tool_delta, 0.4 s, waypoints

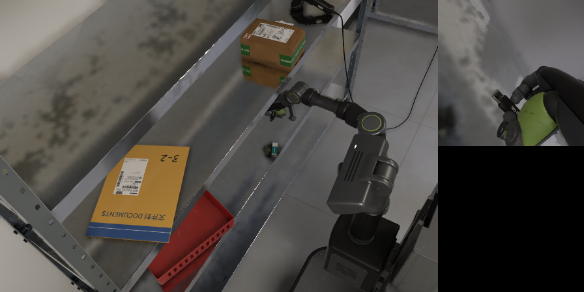R 94 1263 1152, 8 98 19, -93 1 38, 7, tips 19 33 97, 21 64 97, 7 49 65, -12 47 59, -25 45 54. Camera 1363, -8 78 62, 99 11 0

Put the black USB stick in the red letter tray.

R599528478501500503493t500502499i500495497m500500497r500500498l500500498
